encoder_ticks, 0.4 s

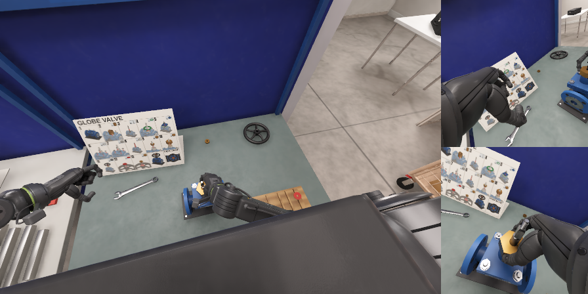R joints -2 24 -56 124 -17 -72 78, 321 5 185, 3 36 -93, 99 -14 -2, 44, tips 12 11 105, 20 68 105, 5 69 105, -8 34 48, -18 34 43. L joints -57 68 37 127 94 -35 -6, 358 304 321, 0 -40 -92, -93 33 -14, 25, tips 13 -13 90, 13 -66 91, 6 -36 62, -8 -33 56, -18 -33 50. Torso joints 941. Base. Head -13 58. Camera 118 -13 797, 51 -12 -85, -23 -97 0
2020,2317,1407,3463,1855,1223,2932,44,12,11,105,20,68,105,5,69,105,-8,34,48,-18,34,43,1394,2824,2465,3496,3113,1654,1974,25,13,-13,90,13,-66,91,6,-36,62,-8,-33,56,-18,-33,50,941,0,0,2048,1897,2709

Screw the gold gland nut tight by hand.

1979,2273,1428,3457,1786,1194,2947,48,11,9,105,20,69,106,5,71,105,-7,34,49,-18,33,43,1394,2824,2465,3497,3110,1655,1977,26,13,-13,90,13,-67,92,6,-36,62,-8,-33,56,-18,-33,49,941,0,0,2048,1898,2708
